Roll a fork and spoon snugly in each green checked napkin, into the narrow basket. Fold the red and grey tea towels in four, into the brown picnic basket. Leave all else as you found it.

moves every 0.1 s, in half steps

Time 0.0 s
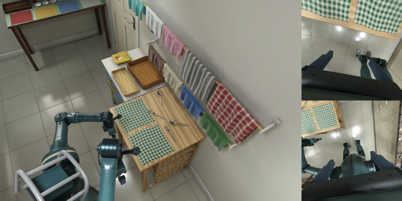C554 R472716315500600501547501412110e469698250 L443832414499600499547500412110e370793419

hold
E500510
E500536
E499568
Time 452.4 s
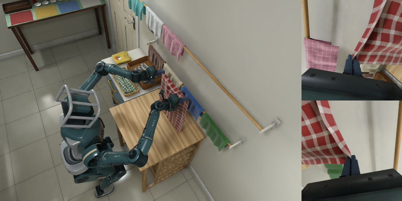C554 R564759439585525546522403512002e493759345 L533761495585526546477597488002e426768509

R489534491496500509500 L487534495494500508500
R486534492496500509500 L484534496494500508500
R484528491494500508500 L483530493497500507500
R482524490495500507500 L482526490497500507500
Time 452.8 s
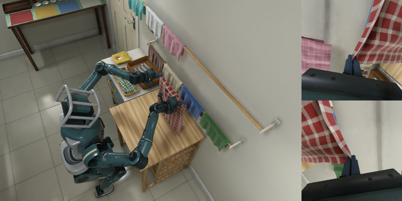C554 R561766437584532545528405515002e493761343 L530767494584532544472595485002e425769511

R479522487497500507500 L479522489497500507500
R476522485497500507500 L475520487497500507500
R474520485497500507500e490496483 L473520486497500507500
R471520486497500507500 L471520486495500507500
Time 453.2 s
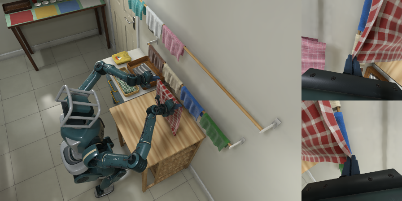C554 R557770434582536544532407517002e492761339 L525771491582537544467593483002e423770513

R472520484495500507500 L471522486496500505500
R470524483495500507500 L469524485497500507500e488494508
R468524482497500507500 L468526482496500509500
R467526481496500509500 L467524481494500508500
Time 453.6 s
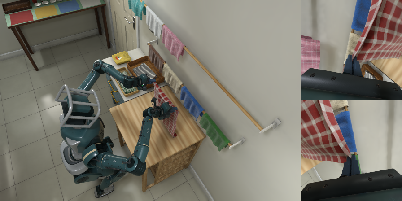C554 R550775430580542543537409520002e491761335 L518777488580542542462591480002e421769515

R465528481495500511500 L465528481493500510500
R462530482493500510500 L463530480495500511500
R461530479493500510500 L461532479495500511500
R459530478495500511500 L459532478493498510500
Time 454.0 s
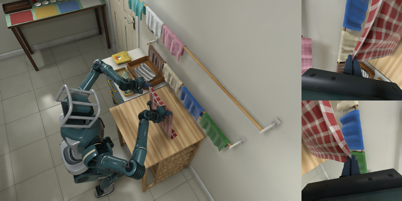C554 R543781426577549541543413523002e490763330 L511782484577549541457587477002e419770516

R457532478495500511500 L459532478493500510500
R457532478493500510500e488500482 L459532478495500511500
R459530478493500510500 L459532478495500511500
R459530478495502511500 L459532478493500510500e492498503
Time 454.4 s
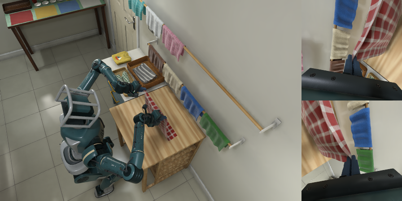C554 R533788421573557539550418527002e488764326 L501790479573557539450582473002e418770518

R459532478495500513500 L459534478493500512500
R459532478491500516500 L459532478491500516500
R459532478491500516500 L460532476491500516500
R457532478491500516500 L459532478491500516500
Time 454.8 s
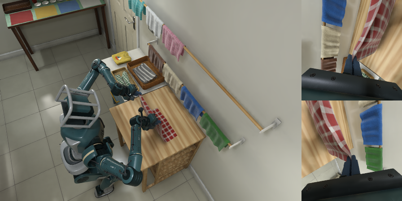C554 R524795416566566535558425531002e486765323 L492797474566566535442575469002e417771518

R456534477491500516500 L457534478493500517500
R457532478491500516500e492500488 L457532478493500517500
R459532478493500517500 L460532476491500516500
R457532478493500517500 L460532476491500516500
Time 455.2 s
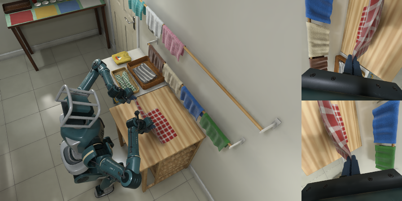C554 R515802411558575532566434535002e485766320 L483804469558575531434566465002e417772519

R459532478491500516500 L461532479492500514500
R460532481491500516500e509518495 L461534479491500516500
R458534480490500518500 L459534478490500518500e502504501
R457536478490500519500 L458536476490500519500e503502499
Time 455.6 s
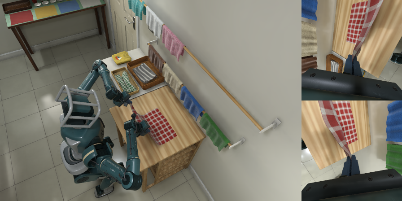C554 R506809407549583526573445539002e486769319 L474811465549583526427555461002e418773519

R456538477489500521500 L456538477489500521500
R454538476488500523500 L454540476488500523500
R456538477488500523500 L456538477489500521500
R458536476489500521500 L458538476489500521500
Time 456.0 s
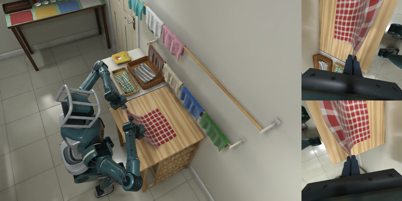C554 R497817402535592519581460543002e486771318 L465819460535592519419540457002e419775519

R461534479489500521500 L461534479489500521500
R464530482489500521500 L467530481488500523500
R473522486489500521500 L473520486489500521500
R481514490490500519500 L481514490490500519500
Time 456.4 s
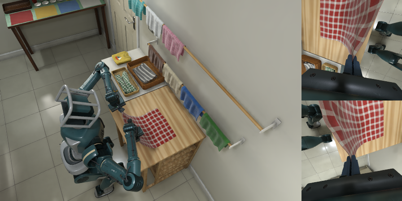C554 R490823398520597511586477546002e488772318 L458824456520597511414523454002e421779520

R490506493493500512500 L492506494493500512500
R496502498 L498502499
hold
hold
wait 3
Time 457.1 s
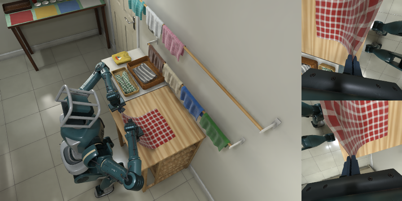C554 R489823398517598509586481546002e488772319 L457825456517598509413519454002e422780520

R507500503499500502500 L507500503499500502500
R516500509498500504500 L516500509498500504500
R528500516e506490516 L526500515498500504500
R539498521498500504500e508488521 L536498524498500504500
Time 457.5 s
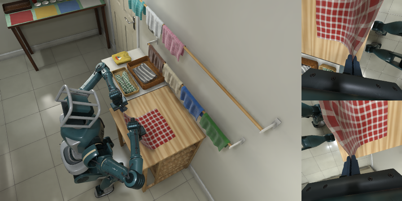C554 R493823400515598508587483547002e489771321 L461825458515599508413517454002e422781521

R546498524 L543496527
R549500527498500504500 L547498529499500502500
R549498527 L547498529499500502500
R544500525499502502500 L543500527498500504500
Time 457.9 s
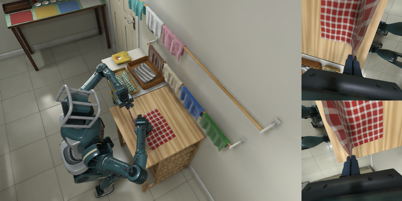C554 R502823405513599507587485547002e493770327 L470824463513599507413515454002e422784521

R541504522498502504500 L538502523498500504500
R539510521496500505500e513494531 L537508520496500505500
R537516520496500505500 L534516521496500505500
R534524521498500506500 L534524521498500506500
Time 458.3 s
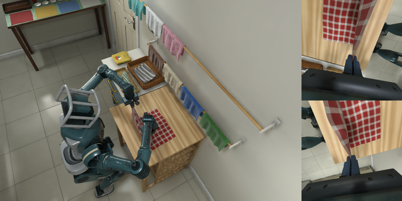C554 R512825410509599505588490547002e496769333 L479827469509600504412510453002e424786521

R535530519498500506500 L535528519498500506500
R536532518498500506500 L535530519498500506500e511512494
R533532519495500507500 L533532520497500507500
R532530518496500505500 L531530520498500506500
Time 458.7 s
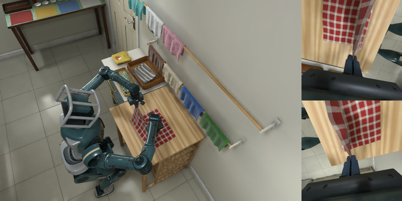C554 R518831414505600502588495547002e499772340 L485832472504600503412505453002e427790519

R532530518498500504500 L532530518497500503500
R530530517e511508524 L532528518
R531530515e511506526 L530530517499500502500
R531530515499500502500 L530530517
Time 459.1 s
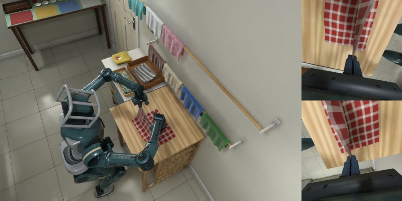C554 R526838418502600502588497547002e502774346 L492839476502600501412502453002e429793518

R531530515 L530532517
R528532516 L530532517500500500500
R526532515 L528530516499500502500
R527532514500500500500 L526530515
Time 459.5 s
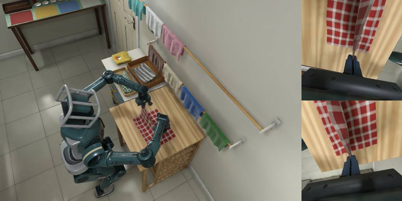C554 R532845421501600501588498547002e505778351 L498846480501600501412501453002e432797516

R527530514497498501500 L525530513
R526532515 L524532515
R524530515499500502500 L524530515499500502500
R523530512 L525528513
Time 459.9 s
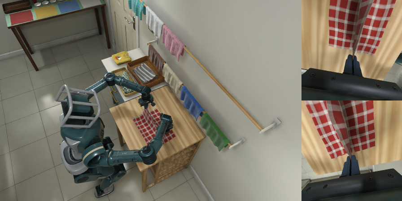C554 R537851424500600500588500547002e507782357 L504853483500600500412500453002e435801514

R523528512 L523528512
R523528512e504512526 L523528512
R523526512 L523526512
R521526511 L521526511
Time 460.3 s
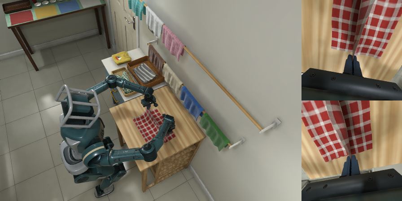C554 R542857427500600500588500547002e508786362 L509859485500600500412500453002e438804511

R521526511 L519526510
R519526510 L519526510
R519526510 L519526510
R518524510 L517524512
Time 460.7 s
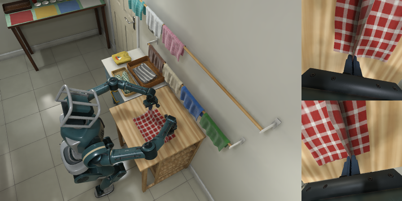C554 R546863429500600500588500547002e509790367 L513864487500600500412500453002e440807508

R516522509 L516522509
R514520508 L514520508
R514520508 L514520508
R514518508 L514518508
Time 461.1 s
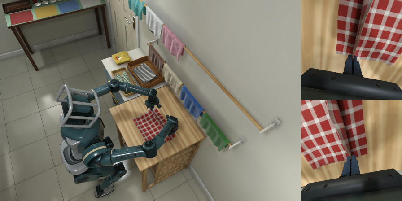C554 R550867431500600500588500547002e509794370 L516868489500600500412500453002e442809505

R514518508 L513518505
R513518505 L513518505
R513516505 L511516505
R510514507 L510514507
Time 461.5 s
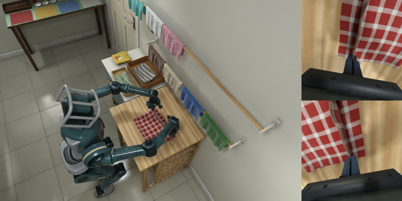C554 R552871432500600500588500547002e509797374 L518872490500600500412500453002e444811502

R507510505 L507510505
R506506502 L504506502
L502502501
hold
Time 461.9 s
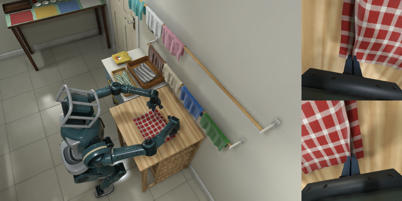C554 R553872433500600500588500547002e509799376 L519873491500600500412500453002e445812500

hold
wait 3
R502502501500500500510 L502502501500500500510
R502504501501500498508 L504502502501500498508
R504504502 L504504502
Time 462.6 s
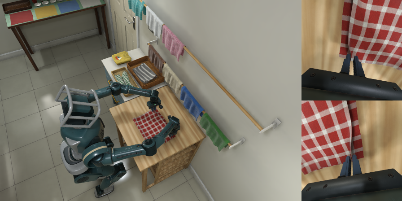C554 R554872433500600501588499547011e509799376 L520873491501600500412501453010e445812500

R506502502501500498503 L503504503501500498504
R507502505502500496500 L507502503502500496500
R507502505502500494504 L509500504502500494504
R509500504502500494500 L509500504502500494500
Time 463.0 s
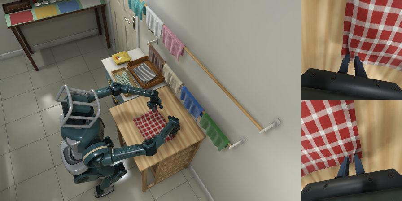C554 R555873434503600502588497547018e509799376 L521874492503600501412504453018e445812500

R511498505502500494504 L510500507504500495504
R512500507502500494500e498496506 L512500507504500495500
R514500508505500493503e498492504 L515498506503500493503e503492499
R518496510506500492500e499494502 L518496510504500491500
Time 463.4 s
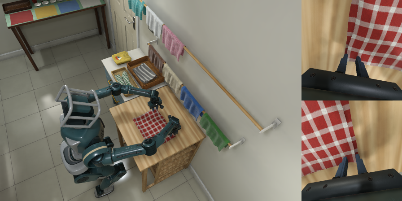C554 R557873435507600503588493547025e509799376 L523874493507600504412508453025e445812500

R520490509504500491503 L519490510504500491503
R519486510505500489500 L518486510507500490500
R515482511507502490504 L516482509507502490504
R499480506504514495500 L508480506502514494500
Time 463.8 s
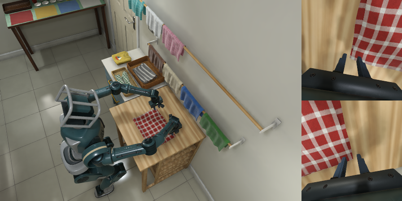C554 R561870437514599508587484546032e509797376 L527871495514599508413517454032e445810500

R485476505499526502503 L501478503500528500503
R466472507498532504500 L496474500499534502500
R456466512498532504504 L492472499499536502504
R450466511500532504500 L492472499501536503500
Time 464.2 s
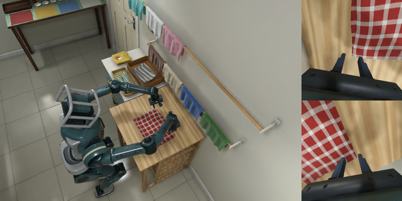C554 R555864439514599505595485527039e508792376 L527866495516599504405516475039e444808503

R451470512499534506503 L491474501501536503503
R461478510498534506500e491472511 L493480501498534504500
R473484508498530506500 L494488499498532504500
R486490503499520502500 L498494499499520502500
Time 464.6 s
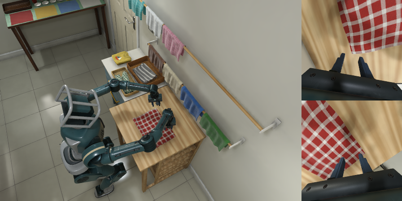C554 R547859441511599500599489503042e507787377 L525862495514599500401514500042e443807504

hold
hold
L500500500500500500500
R499502502501502503500 L500500500500502500500
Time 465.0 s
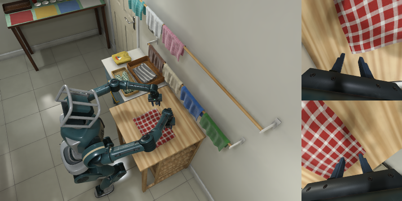C554 R546858441511599500599489500042e506786377 L525861495514599499401514503042e443806504

R490500504501512503500 L498500499502512501500
R478500506501522503503 L498502499503522503503
R459498511501526503500 L498502499503526503500
R443498517500528504500 L498502499503526503500
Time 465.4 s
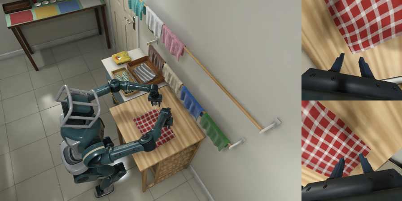C554 R540858443509600499598491484045e506785377 L525862495512599499403512519045e443807503

R427498523500530504500 L496500500503528503500e503494499
R417498528501530503500 L494502499503528503500
R409498531501530503500e484470522 L496502498503528503500
R405498534500528504503e481472529 L496504498503526503503
